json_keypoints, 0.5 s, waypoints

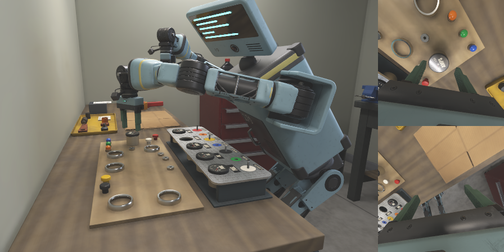R 448 -324 1077, 0 0 -100, -22 -98 0, 110. L 618 -31 903, 0 0 -100, 69 -72 0, 70. Base. Camera 544 1014 1152, -15 -96 -24, -99 15 0
{"right": {"points": [447.4, -323.9, 1196.9, 461.9, -260.7, 1076.9, 433.4, -387.5, 1077.0]}, "left": {"points": [617.7, -30.1, 1023.1, 648.8, -63.3, 903.3, 586.6, 1.8, 903.0]}, "base": [0.0, 0.0, 0.000]}

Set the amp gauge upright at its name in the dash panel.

{"left": {"points": [614.6, -24.2, 1021.3, 645.8, -57.4, 901.5, 583.6, 7.7, 901.2]}, "base": [-0.1, 0.2, 0.000]}
